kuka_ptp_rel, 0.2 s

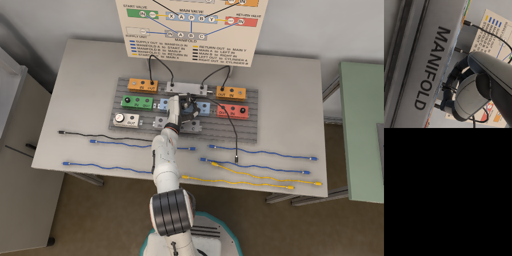R joints -18 30 117 -151 55 66, 756 45 68, 57 -74 -35, 80 60 3, 0, tips 24 53 154, 28 80 156, 9 64 89, -14 62 79, -31 60 72. Torso joints 469. Base. Camera 233 10 1230, 32 3 -95, 9 -100 0

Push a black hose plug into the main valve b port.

PTP_REL {A1 -0.03, A2 0.54, A3 0.17, A4 -0.59, A5 0.62, A6 0.46}
GRIP(0.1)
SET_thumb({thumb_x 0.8, thumb_y 3.3, thumb_z -2.1})
SET_index({index_x 0.9, index_y -2.9, index_z -2.8})
